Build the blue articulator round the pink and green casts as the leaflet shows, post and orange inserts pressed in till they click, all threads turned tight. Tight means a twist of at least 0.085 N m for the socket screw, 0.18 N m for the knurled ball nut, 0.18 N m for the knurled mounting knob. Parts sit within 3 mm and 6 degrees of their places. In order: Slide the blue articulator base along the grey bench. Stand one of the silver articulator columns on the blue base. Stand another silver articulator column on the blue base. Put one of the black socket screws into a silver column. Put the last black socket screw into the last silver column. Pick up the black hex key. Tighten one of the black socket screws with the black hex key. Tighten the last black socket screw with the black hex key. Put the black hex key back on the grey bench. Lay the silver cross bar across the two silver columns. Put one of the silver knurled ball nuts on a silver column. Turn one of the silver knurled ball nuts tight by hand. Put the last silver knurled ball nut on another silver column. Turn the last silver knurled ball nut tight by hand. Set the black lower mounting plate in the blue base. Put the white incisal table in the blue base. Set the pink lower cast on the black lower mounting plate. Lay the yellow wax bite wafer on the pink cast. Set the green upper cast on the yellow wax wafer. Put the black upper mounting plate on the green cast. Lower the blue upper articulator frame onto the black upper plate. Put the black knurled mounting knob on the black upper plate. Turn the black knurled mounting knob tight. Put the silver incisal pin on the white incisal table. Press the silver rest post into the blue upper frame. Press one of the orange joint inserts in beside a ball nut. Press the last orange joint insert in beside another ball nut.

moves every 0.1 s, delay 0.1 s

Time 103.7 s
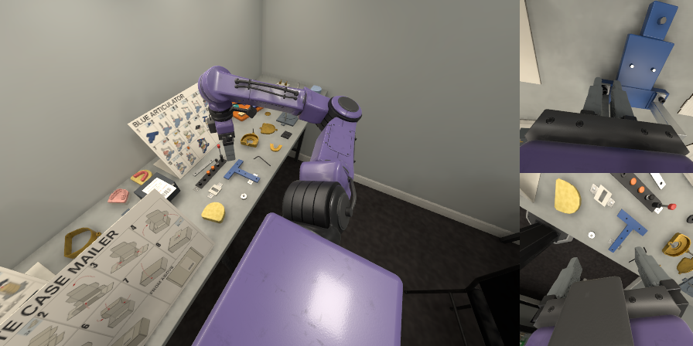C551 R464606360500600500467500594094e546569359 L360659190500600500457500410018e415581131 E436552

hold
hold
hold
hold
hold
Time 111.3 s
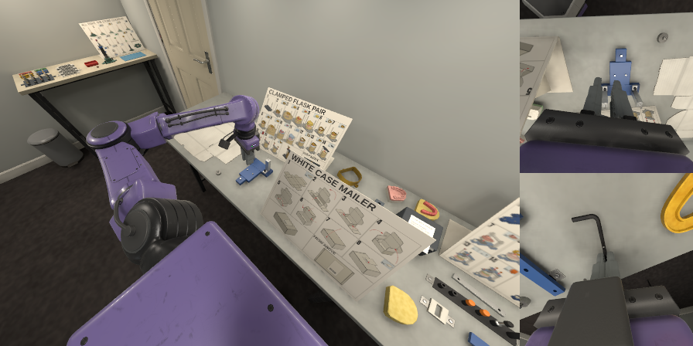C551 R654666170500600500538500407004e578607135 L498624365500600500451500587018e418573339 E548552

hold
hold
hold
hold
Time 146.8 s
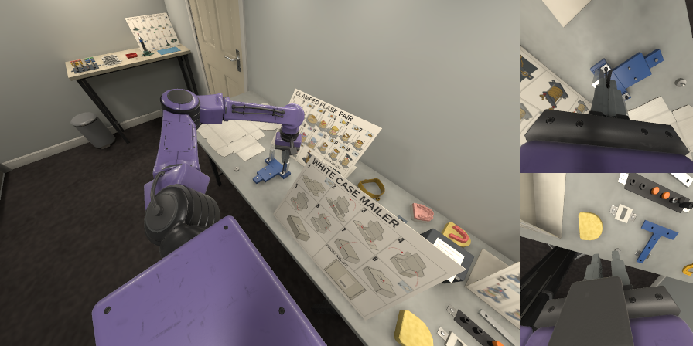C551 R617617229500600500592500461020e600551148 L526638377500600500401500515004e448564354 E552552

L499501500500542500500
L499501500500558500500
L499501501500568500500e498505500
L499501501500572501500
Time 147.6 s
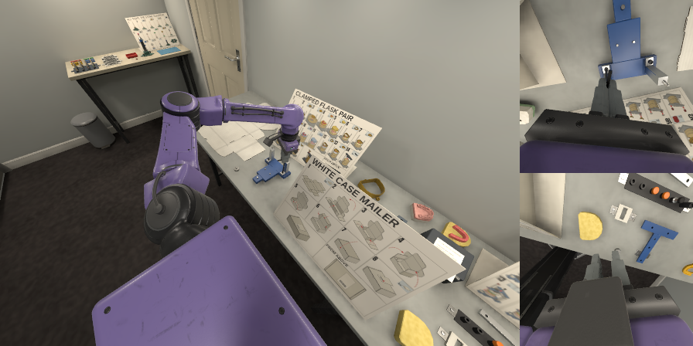C551 R617616229500600500592500461020e600551148 L526638378500600500482500598004e447565354 E552552

L500500501500573500500
L500500500501573500500
L500500500501573500500e499504500
L500500500500573500500
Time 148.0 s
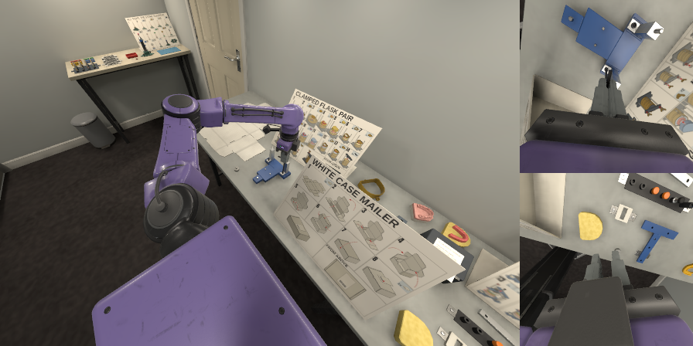C551 R617617229500600500592500461020e600551148 L526638378500600500570500571004e447567354 E552552

L501500500500573500500
L501500500500573500500
L501500500500573500500e500507501
L501500500500573500500
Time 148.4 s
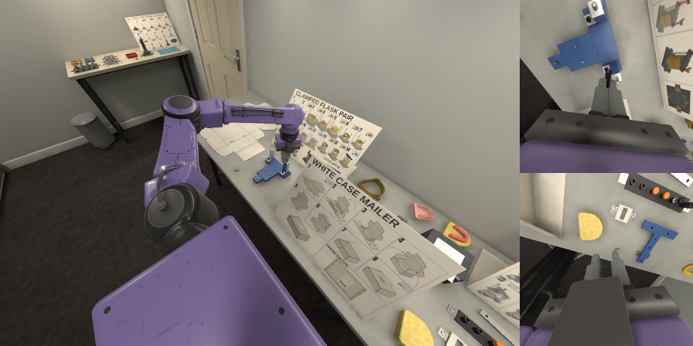C551 R617616229500600500592500461020e600551148 L526638378500600500600500494004e447568354 E552552

L501500499500573500500
L500500499500571500500
L500500499500561499500
L500500499500547500500
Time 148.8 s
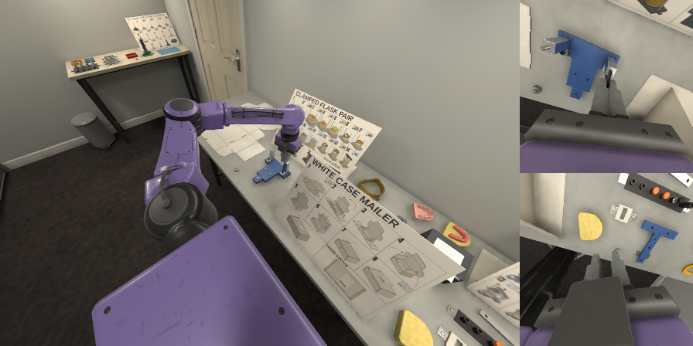C551 R617617229500600500592500461020e600551148 L526638378500600500562500422004e447570354 E552552

L500500500500528500500
hold
L500500500
hold
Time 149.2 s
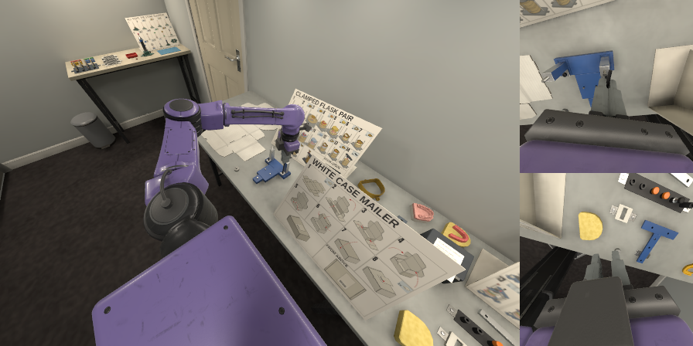C551 R617617229500600500592500461020e600551148 L526638378500600500534500406004e447570354 E552552

hold
L500496500500498500500
L500492500500495500500
L500491500500486500500
L500494500500475500500
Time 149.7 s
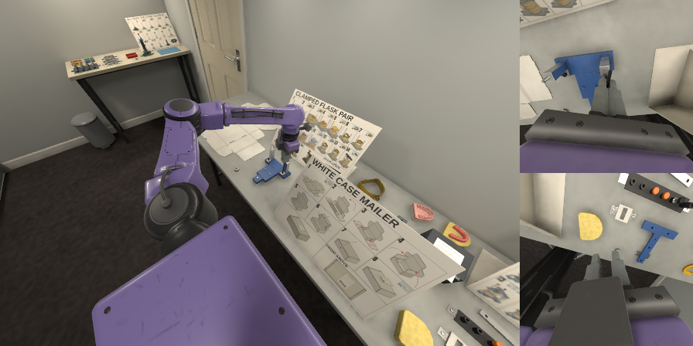C551 R617617229500600500592500461020e600551147 L526638378500600500535500406004e447570354 E552552

L499499500500457500500
L499500501500442500500e499500500
L499501501500432500500
L499500500500429500500
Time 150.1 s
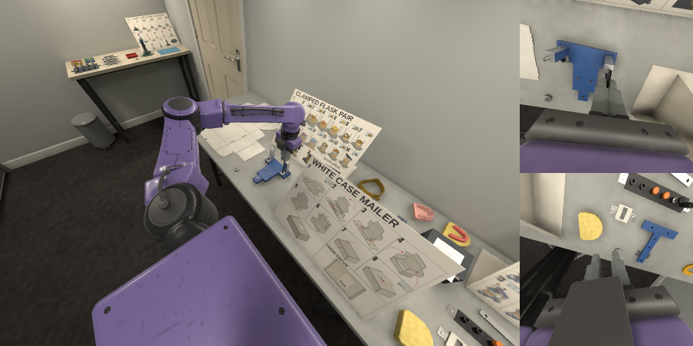C551 R617617229500600500592500461020e600551148 L526636378500600500577500436004e447569354 E552552

L499500500500428500500
L500499500500427500500
L500500500500427500500
L499500500500427500500e500498500
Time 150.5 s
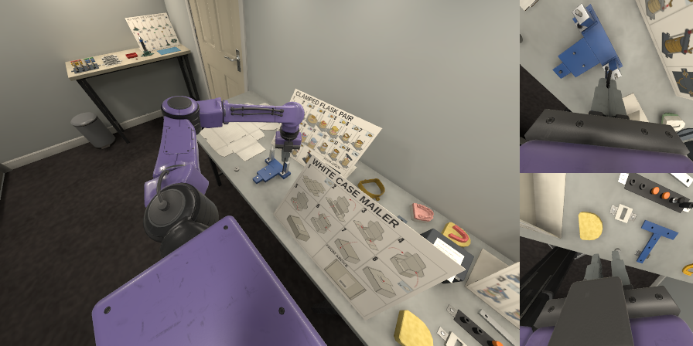C551 R617617229500600500592500461020e600551148 L526636378500600500599500515004e447567354 E552552

L499500499500428500500
L499500499500428500500
L500500499500428500500
L500500499500427500500e500499500
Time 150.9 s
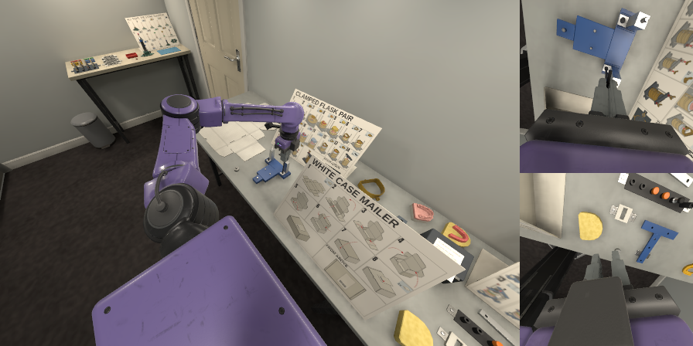C551 R617617229500600500592500461020e600551148 L526636378500600500554500584004e447566354 E552552

L500500499500427500500
L499501499500427500500
L500500500500428500500
L500500499500428500500
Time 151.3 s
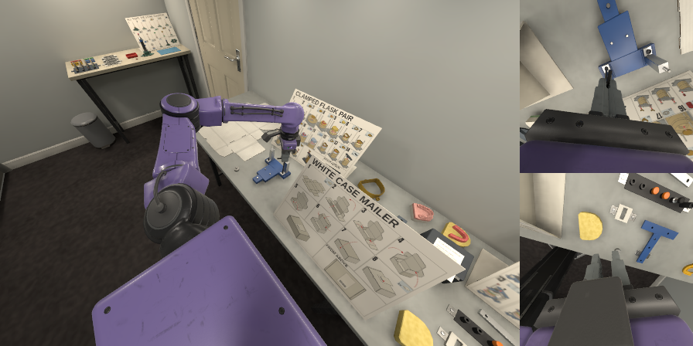C551 R617617229500600500592500461020e600551148 L526637378500600500472500596004e447565354 E552552

L501500499500428500500
L500500499500429500500e501497500
L500500500500440500500
L500500500500453499500
